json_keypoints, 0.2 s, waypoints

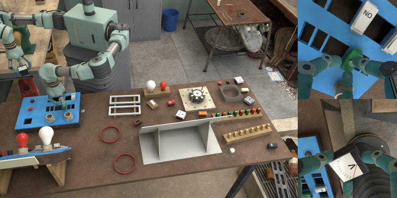R 390 -294 998, 0 0 -100, -99 13 0, 54, tips 0 -34 146, 28 18 146, -33 20 146. L 469 7 890, 0 0 -100, -100 -3 0, 21, tips 0 18 146, 17 -10 146, -16 -9 147. Base. Camera 1139 800 1903, -64 -24 -73, -36 93 1
{"right": {"points": [389.9, -294.8, 1117.8, 426.7, -299.1, 997.8, 353.5, -289.4, 997.8], "thumb": [0.0, -33.6, 146.0], "index": [27.7, 17.5, 146.1], "middle": [-32.7, 20.0, 146.4]}, "left": {"points": [469.9, 6.0, 1010.2, 449.0, 5.9, 890.3, 490.0, 7.1, 890.2], "thumb": [0.0, 18.0, 146.2], "index": [16.8, -9.6, 146.1], "middle": [-15.9, -8.9, 146.6]}, "base": [0.0, 0.0, 0.000]}

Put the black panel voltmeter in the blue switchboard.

{"right": {"points": [390.0, -294.3, 1118.2, 419.3, -297.8, 998.2, 361.0, -290.0, 998.2], "thumb": [0.0, -22.5, 143.2], "index": [17.1, 11.2, 142.2], "middle": [-17.0, 10.8, 142.4]}, "left": {"points": [469.4, 6.4, 1004.0, 454.0, 6.0, 884.0, 484.7, 6.1, 884.0], "thumb": [0.0, 13.0, 144.2], "index": [9.8, -5.6, 143.1], "middle": [-7.9, -4.9, 142.6]}, "base": [0.0, 0.1, 0.000]}
